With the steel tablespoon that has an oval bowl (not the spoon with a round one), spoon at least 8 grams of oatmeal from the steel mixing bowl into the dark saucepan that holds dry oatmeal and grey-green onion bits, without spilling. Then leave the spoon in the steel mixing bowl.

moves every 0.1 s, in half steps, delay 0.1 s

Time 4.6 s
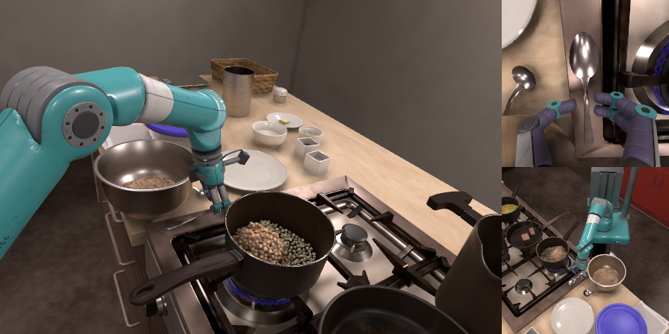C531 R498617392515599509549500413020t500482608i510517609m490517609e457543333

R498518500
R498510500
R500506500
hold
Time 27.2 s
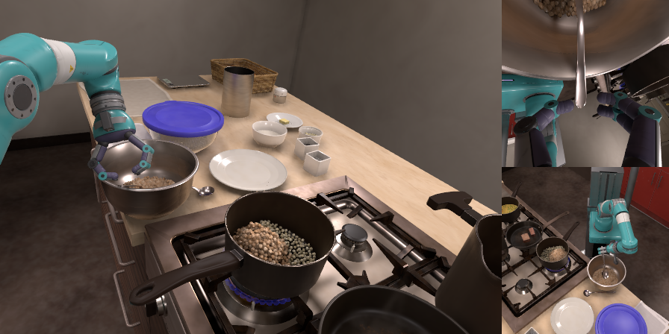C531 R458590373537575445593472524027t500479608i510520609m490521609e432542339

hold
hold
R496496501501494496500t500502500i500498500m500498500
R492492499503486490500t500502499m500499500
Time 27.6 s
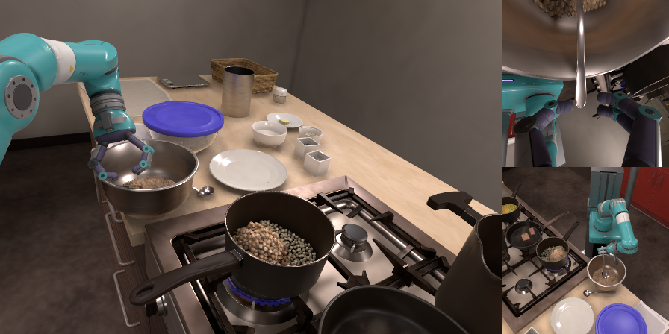C531 R458590373538575445593471524027t500479608i510520609m490521609e432541339

R486488500507476479500t500501500m500498500
R482486499510468472500t500502499
R481488497510462468500t500499500m500500501
R483494494511458466500t500500501m500499500
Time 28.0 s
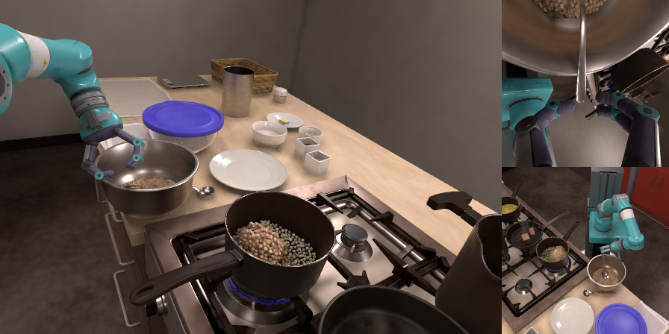C531 R455588373559569458580455539024t500481608i510519609m490519609e425534331

R487502492511458464500t500500501
R490510487511458464500
R494514487511460466500
R496514486512460468500
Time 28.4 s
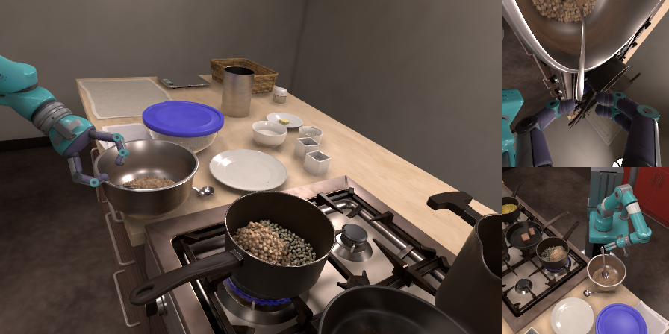C531 R453589372587549490546432557023t500481609i510519609m490518609e419529322

R498514486510462468500
R502516488510464468500
R509516493508468473500
R516514496507474479500
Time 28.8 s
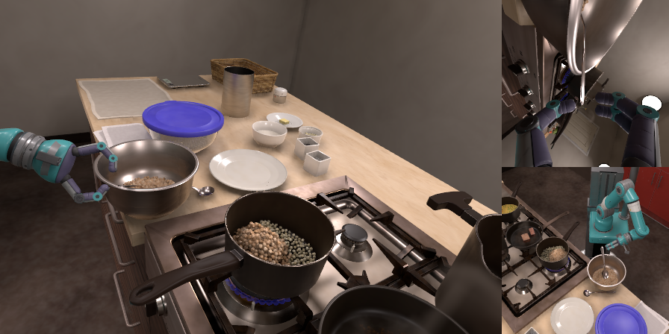C531 R454591370594530515516422560023t500481609i510519609m490518609e416527318

R520512499504484487500
R523510503501492494500
R519506503
R512502502
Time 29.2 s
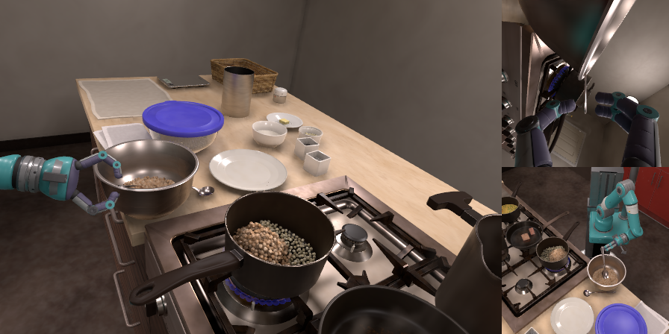C531 R458593370594521526502419559023t500481609i510518609m490518609e417528319

R506500501
hold
hold
hold
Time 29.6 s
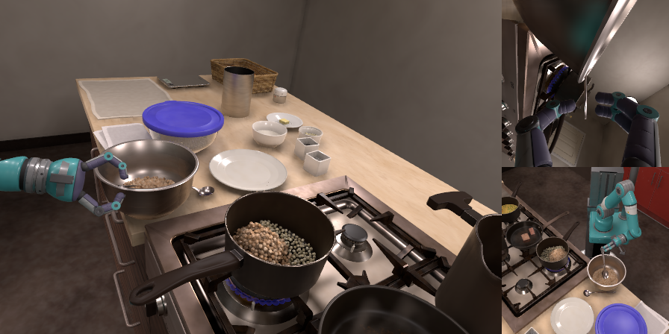C531 R459593371594521525502419559023t500481609i510518609m490518609e417528320

hold
hold
R502500500506496501500t500501499i500499500m500499500
R504498499512494500500t500505498i500496499m500496499
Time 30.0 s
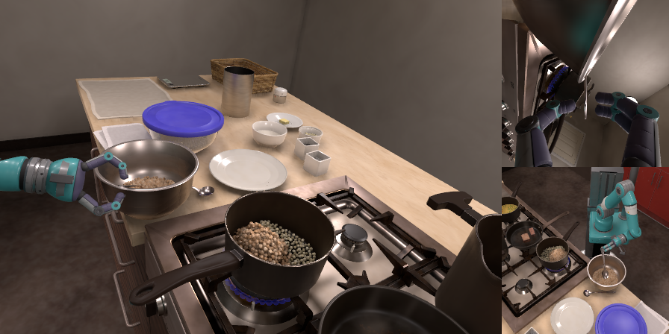C531 R459593371594521527502418558023t500481609i510518609m490518609e417527319

Rt500505499i500495500m500495500
R500500500504498499500t500504500m500495500
R500500500t500503501i500496501m500496501
Ri500495500m500495500
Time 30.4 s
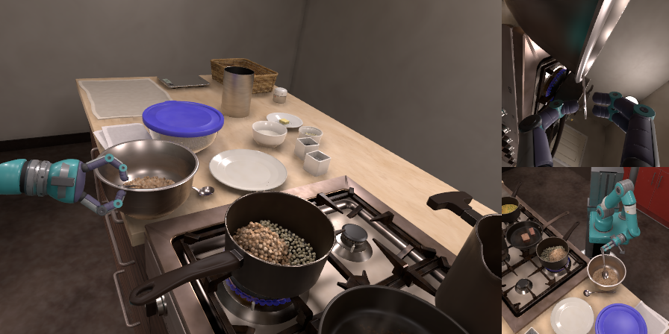C531 R459593371593520530501416554014t500485608i510514609m490514609e418527319

Rt500503500i500495500m500495500
Rt500503500i500495500m500495500
Rt500504500i500495500m500495500
Rt500504500i500495500m500495500
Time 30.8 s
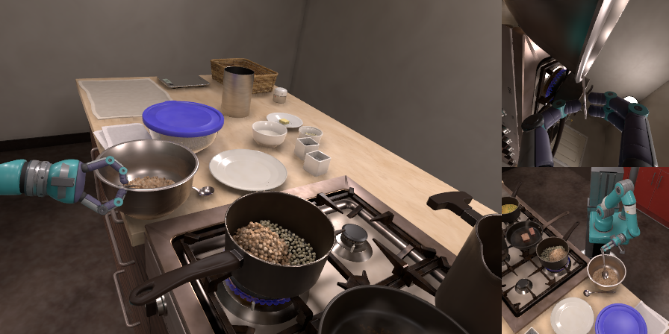C531 R459593371593520530501416554005t500489608i510509609m490508609e418527319

Rt500504500i500495500m500495500
Rt500504500i500496500m500499500
Rt500503497i500497498m500497498
Rt500508494i500493495m500493495
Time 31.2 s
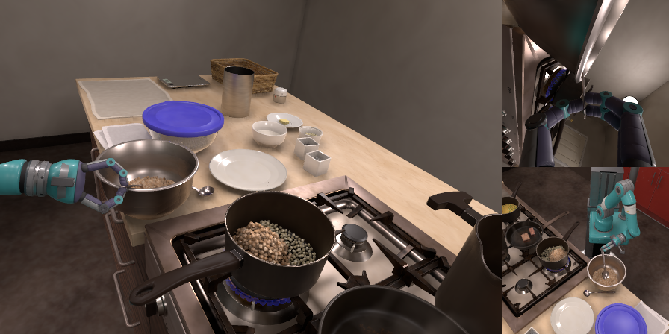C531 R459593371593520530501416554000t500492609i510505610m490506610e418527319

Rt500512489i500489491m500488491
Rt500512490
Rt500513491i500488493m500488493
hold
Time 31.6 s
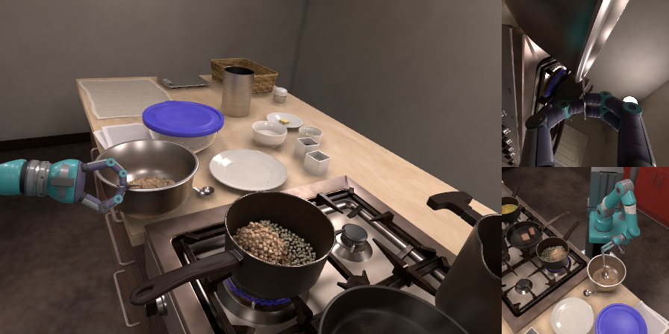C531 R459593371593520530501416554000t500493607i510505609m490505609e418527319

hold
Rt500513490i500488492
hold
hold
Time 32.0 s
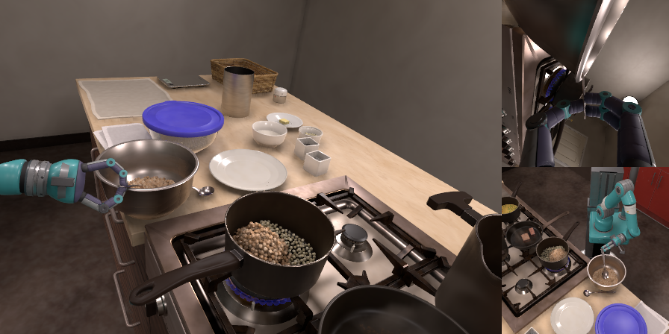C531 R459593371593520530501416554000t500493608i510505609m490504609e418527319

R501498504496502503500
R501496510493506505500
R503494520487510510500
R504492526484514512500
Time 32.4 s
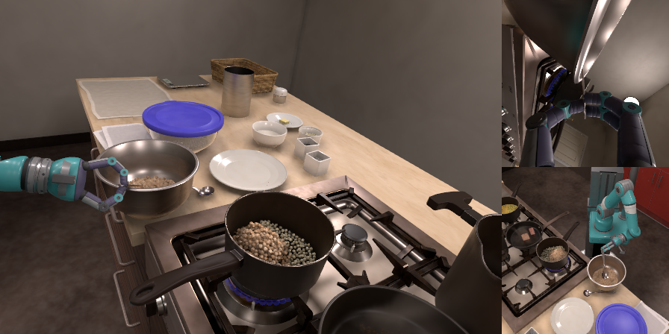C531 R460593372594523526505418557000t500493608i510504609m490504609e418527319

R504488530482516513500
R503488532480516513500
R503492532482514513500
R503494534486512512500
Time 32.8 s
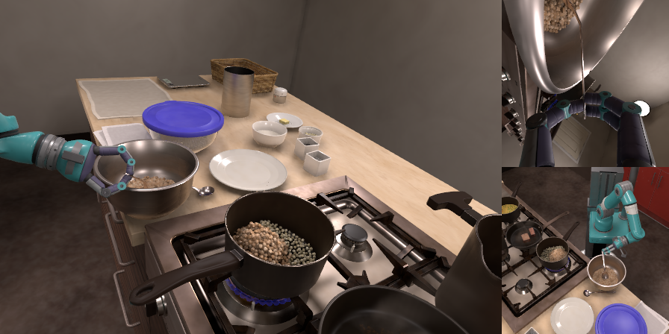C531 R460591378593535511520428566000t500492608i510504609m490504609e420529323

R503496536493510509500
R501498538499508506500
R501500538502504502500
R501500536504498497500
